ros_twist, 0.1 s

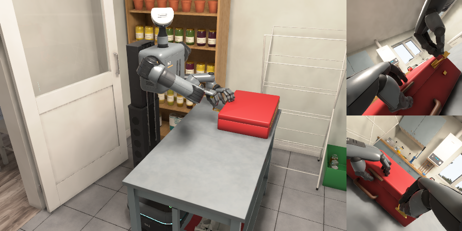R 295 236 932, 30 6 -95, 93 20 30, 0, tips 16 42 123, 24 53 125, 6 52 124, -13 52 121. L 342 370 908, 64 -32 -70, -62 32 -71, 40, tips 17 -19 123, 26 -75 125, 6 -75 124, -15 -75 121. Base. Camera 974 -1479 1748, -45 78 -44, 87 50 -2

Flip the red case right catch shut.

right_twist: {linear: {x: -0.015, y: -0.026, z: -0.019}, angular: {x: 0.00, y: 0.00, z: 0.00}}
right_gripper: {position: 0.000}
right_thumb: {thumb_x: 0.000, thumb_y: 0.000, thumb_z: 0.000}
right_index: {index_x: 0.000, index_y: 0.000, index_z: 0.000}
right_middle: {middle_x: 0.000, middle_y: 0.000, middle_z: 0.000}
right_ring: {ring_x: 0.000, ring_y: 0.000, ring_z: 0.000}
left_twist: {linear: {x: 0.000, y: 0.000, z: 0.000}, angular: {x: 0.00, y: 0.00, z: 0.00}}
left_gripper: {position: 0.024}
left_thumb: {thumb_x: 0.000, thumb_y: 0.000, thumb_z: 0.000}
left_index: {index_x: 0.000, index_y: 0.000, index_z: 0.000}
left_middle: {middle_x: 0.000, middle_y: 0.000, middle_z: 0.000}
left_ring: {ring_x: 0.000, ring_y: 0.000, ring_z: 0.000}
cmd_vel: {linear: {x: 0.000, y: 0.000}, angular: {z: 0.00}}
